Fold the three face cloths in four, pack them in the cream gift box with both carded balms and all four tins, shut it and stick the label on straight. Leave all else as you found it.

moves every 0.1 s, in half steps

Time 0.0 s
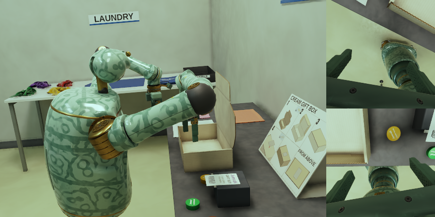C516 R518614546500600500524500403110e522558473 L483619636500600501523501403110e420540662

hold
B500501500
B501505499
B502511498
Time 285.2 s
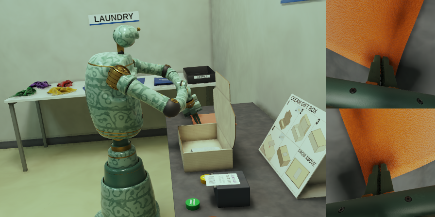C516 R542657701537593501593463502003e501609630 L541658745538593500408538498004e497592812

R463502493500500503500 L462504494
R463502493498500504500 L463504496500500506500
R466504493498500504500 L465504494
R468502494 L466504496
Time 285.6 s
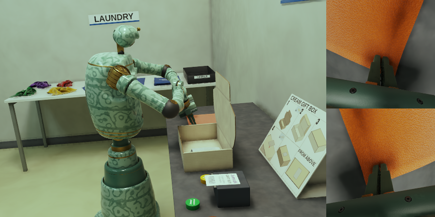C516 R534657699536593501593464502003e500609628 L534658744536593500407536498004e497592813

R468502494500502503500 L466504496500500503500
R469504496 L469504496501500504500
R471504495498500504500 L469504496
R472502493 L471504495500500503500
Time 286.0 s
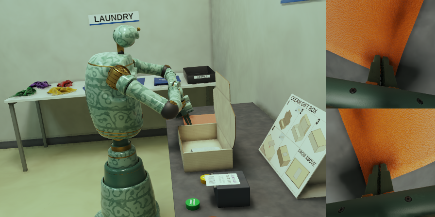C516 R528658698534594501594466501003e499610626 L527658743534594500406534498004e497592813

R473502495500500503500 L472504496500500503500
R473502495500500503500 L472502496501500504500
R473502495 L472504496
R475504496500500503500 L473504497
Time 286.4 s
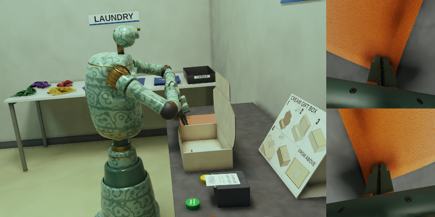C516 R522658697533594501594467502003e498610624 L522658742533594501406533499004e497592813

R475504496 L473502497500500503500
R475502496 L476502498
R482502495500500503500 L482504498
R492502497
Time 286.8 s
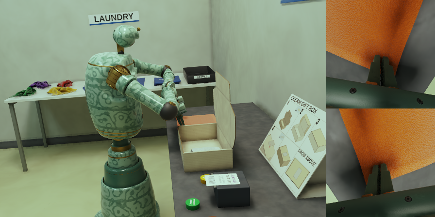C516 R518658697532595501595468501003e498610623 L517658742532595500405532498004e497593813

R497502500499500501500
hold
R500502500
R503492500500500503510 L501492501501500504509
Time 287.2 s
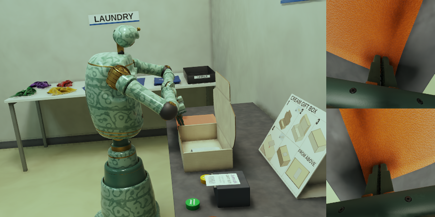C516 R517658697532595501595468502003e498610624 L517658742532595500405532498004e497593812

R508472500498500507500 L507474502501500510500
R517456501498500513511 L514458501499500514511
R524448502498500515500 L523448501498500515500
R531448501499500517510 L528448501501500518510
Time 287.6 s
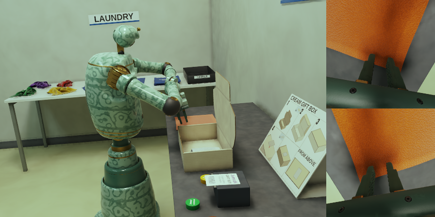C516 R520650697524597500597476502024e502603625 L519651742523597500403523498024e498587813

R540448502499500520500 L538448500501500521500
R545452502499500523509 L545450499499500523509
R550458501499500523500 L550456501498500521500
R550464501499500520507 L550464501498500518507
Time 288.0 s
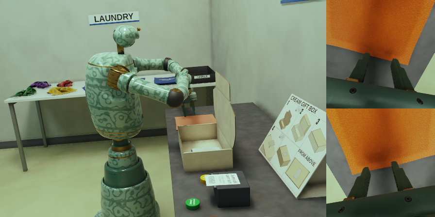C516 R530640697509600499600491502043e507594627 L529640742508600500400508498043e501579810

R548472502499502517500e513482523 L550472501499500517500
R535480503500502511500 L537480499500500511500
R517490501501500504500 L517490501
hold
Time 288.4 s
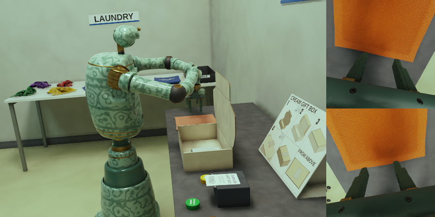C516 R537636697499600499600501502050e509591631 L536636742499600500400499498050e504576806

hold
R499500499 L500500500
hold
hold
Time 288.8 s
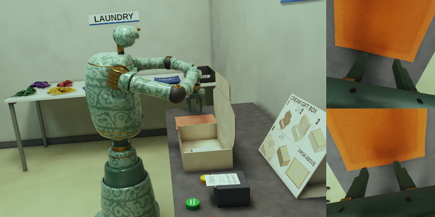C516 R537636697500600500600500502050e509591631 L536636742499600500400499498050e504576806

hold
R501526499 L501526499
R506552497 L506552497
R509566498 L509566498
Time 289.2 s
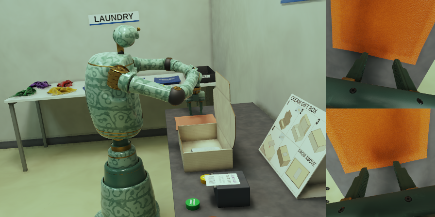C516 R538641697500600500600500502050e508595631 L537642742499600500400499498050e504580805

R509564498 L509562498501500499500
R504564499 L506562497
R504558499 L506558497
R504536499 L504536499
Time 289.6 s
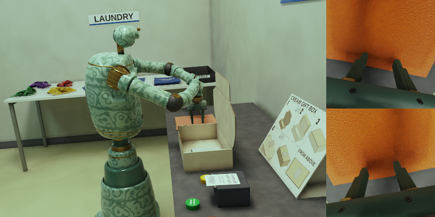C516 R539655696500600500600500502050e505604633 L539655741499600501400499498050e503588803

L500512500
hold
R497498500
hold
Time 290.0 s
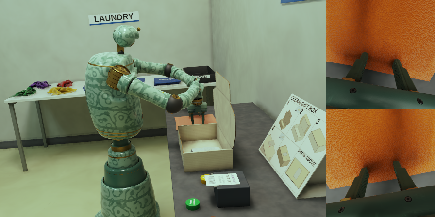C516 R540656696500600500600500502050e504604633 L539657741500600500400500498050e503589803

hold
R500500500 L500500500
R500502500 L500502500
R499504501 L500504500
R497504500 L500506500
